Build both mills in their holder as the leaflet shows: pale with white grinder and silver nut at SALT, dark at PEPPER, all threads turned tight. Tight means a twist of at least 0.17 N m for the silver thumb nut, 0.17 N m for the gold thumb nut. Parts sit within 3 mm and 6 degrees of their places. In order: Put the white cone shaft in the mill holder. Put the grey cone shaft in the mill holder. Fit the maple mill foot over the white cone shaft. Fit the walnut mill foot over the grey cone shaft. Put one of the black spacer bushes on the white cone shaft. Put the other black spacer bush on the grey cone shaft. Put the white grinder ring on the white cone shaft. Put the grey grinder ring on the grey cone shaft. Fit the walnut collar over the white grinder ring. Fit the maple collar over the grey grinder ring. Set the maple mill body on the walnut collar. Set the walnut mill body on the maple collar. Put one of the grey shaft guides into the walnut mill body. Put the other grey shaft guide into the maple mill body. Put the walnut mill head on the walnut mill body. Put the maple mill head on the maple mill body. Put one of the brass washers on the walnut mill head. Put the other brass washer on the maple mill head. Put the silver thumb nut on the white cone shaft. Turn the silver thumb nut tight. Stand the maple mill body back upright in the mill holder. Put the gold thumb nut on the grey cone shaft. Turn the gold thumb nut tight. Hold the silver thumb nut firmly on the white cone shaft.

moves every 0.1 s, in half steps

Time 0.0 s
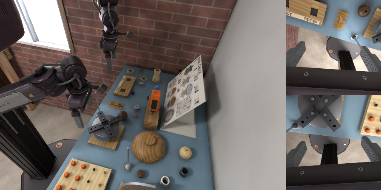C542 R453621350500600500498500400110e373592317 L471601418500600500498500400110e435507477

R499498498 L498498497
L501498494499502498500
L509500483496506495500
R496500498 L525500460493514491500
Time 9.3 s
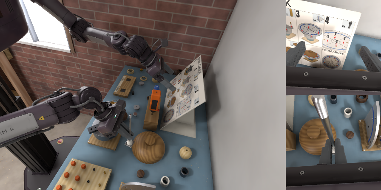C542 R501624332563577487479501402005e394579287 L543596387578563495493500400110e429572448

B500554517
R497498500499500498500 B500558518
B500558517
B500556517
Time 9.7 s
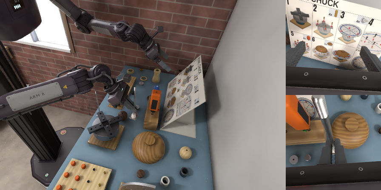C542 R503623366564576489484500401005e398579314 L542596424578563498498500400110e425572477

B500552516
B500547514
B500539512
B500528509
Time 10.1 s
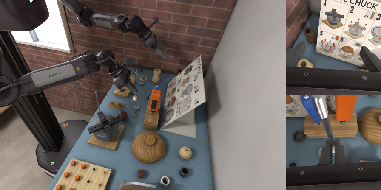C542 R503623394564576492488499401005e401579337 L539596453578563502502500400110e421571501

B500516505
hold
hold
hold
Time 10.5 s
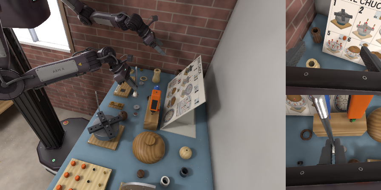C542 R503623399564576493489500401005e401579341 L539596458578563503503500400110e420571505

hold
hold
hold
hold
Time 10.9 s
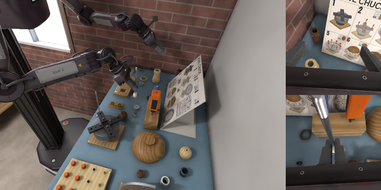C542 R503623399564576493489500401005e401579341 L539596458578563503503500400110e420571505

hold
hold
R489504516
R481510538500498500500
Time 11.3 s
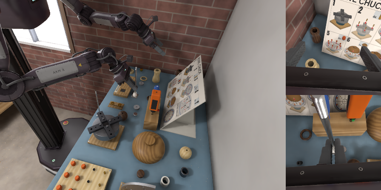C542 R502624400564576493489500401005e402579341 L539596458578563503503500400110e420571505

R472518562
R465526583500496500500
R460530592
R459530590500496500500
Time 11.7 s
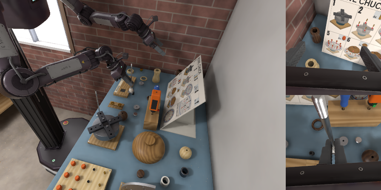C542 R497629414564576495491500400005e410578345 L539596458578563503503500400110e420571505

R457530591500496500500
R457530591500496500500
R457530591500496500500
R458532593500496500500
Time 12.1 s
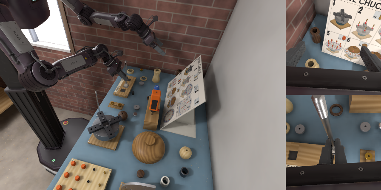C542 R487637437564576496495500400005e419579358 L539596458578563503503500400110e420571505

R459530590500496500500
R461528583501496502500
R469522564501496502500e503506556
R477514543 L497498500
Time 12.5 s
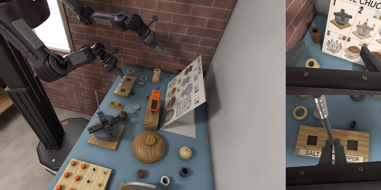C542 R479644455564577498497500400005e422581373 L539596458578563503503500400110e420571505

R489504521
hold
hold
hold
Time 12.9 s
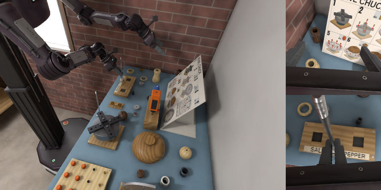C542 R478645458564577498498500400005e422581376 L539596458578563503503500400110e420571505

hold
hold
R498500497
hold
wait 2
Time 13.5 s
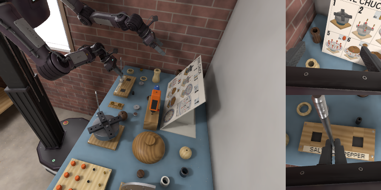C542 R478645457564577499498500400005e422581375 L539596458578563503503500400110e420571505

R510498513498500501500
R522500526495498506500
R528502536493498511500
R532506541494500512500
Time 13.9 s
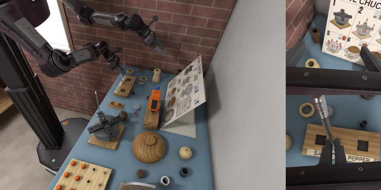C542 R483646462560580496498496400005e421582383 L539596458578563503503500400110e420571505

R528506536496500508500
R522504528498498504500
R520504522
R516504518500500500500
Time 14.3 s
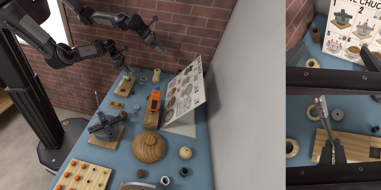C542 R489648470557582495499494400005e421580394 L539596458578563503503500400110e420571505

R507506509
R502506503
R499506498
R498504497
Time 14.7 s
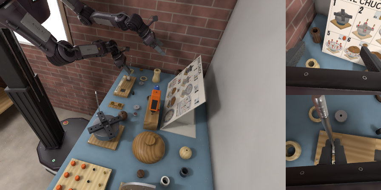C542 R491649471557582494499494400005e421579397 L539596458578563503503500400110e420571505

R496502498
R497502500
R500500500
hold
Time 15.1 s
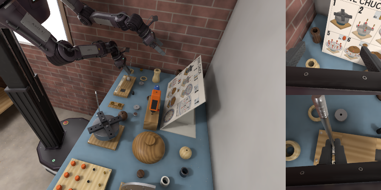C542 R491650471557582494499494400005e420579397 L539596458578563503503500400110e420571505

R503496500
R503498500
R500498500504500495500
R497498500507500489500
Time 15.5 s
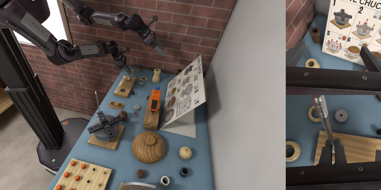C542 R491651471557582494499494400005e421579398 L539596458578563503503500400110e420571505

R496498498509500488500
R496498498509500488500
R496500498507500489500
R496500498505500494500
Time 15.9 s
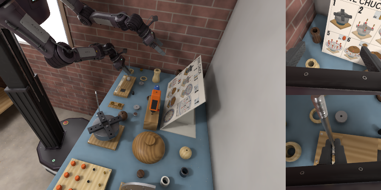C542 R490651471563577498499499400005e420580394 L539596458578563503503500400110e420571505

R497500500
R497502500
hold
R496500498
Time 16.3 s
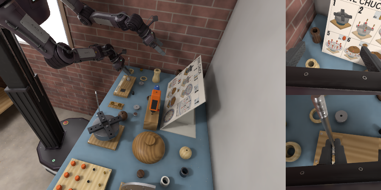C542 R490652471564577499499500400005e420580394 L539596458578563503503500400110e420571505

hold
hold
R497500500502500499527
hold
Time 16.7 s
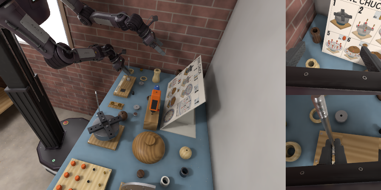C542 R490652471565576499499500400005e420581394 L539596458578563503503500400110e420571505

hold
hold
R499498498500500500500
hold
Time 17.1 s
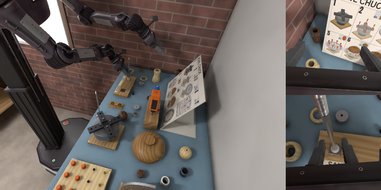C542 R490652471565576500499500400032e420581394 L539596458578563503503500400110e420571505

R490492497
R478482497
R462468497
R446456496
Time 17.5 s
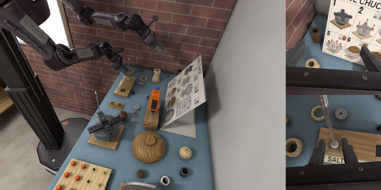C542 R485648471565576500499501400032e420581391 L539596458578563503503500400110e420571505

R438460479
R442476454
R448492429
R454504414500498500500e511492416
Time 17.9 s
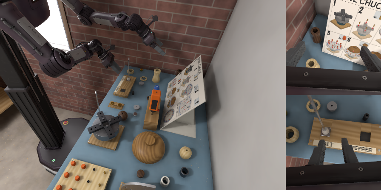C542 R472642462565576500499501400032e422581378 L539596458578563503503500400110e420571505

R459510408
R461512407
R457512409
R457510409
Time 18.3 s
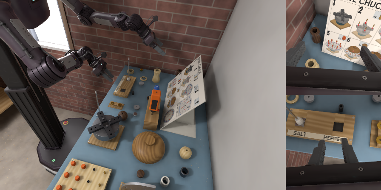C542 R463645441564576501500501400032e424577360 L539596458578563503503500400110e420571505

R459510411497500500500
R457512412497498500500
R457512412
R457512412e489472440
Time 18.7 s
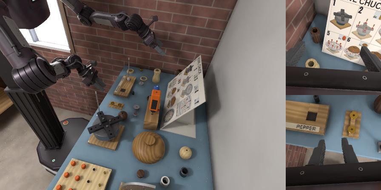C542 R454648421564576501501500400032e423571345 L539596458578563503503500400110e420571505

R457510412500500500500e485470441
R457510412e479470440
R457510412e473470442
R458510413499498498500
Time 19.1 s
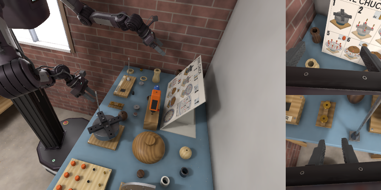C542 R445650401564577501502500400032e418564333 L539596458578563503503500400110e420571505

R464510427e461474449
R472506448500500500500e465480461
R482502471
R493500491
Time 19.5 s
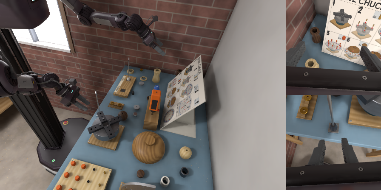C542 R439652389564577502502501400032e412560324 L539596458578563503503500400110e420571505

hold
hold
hold
hold
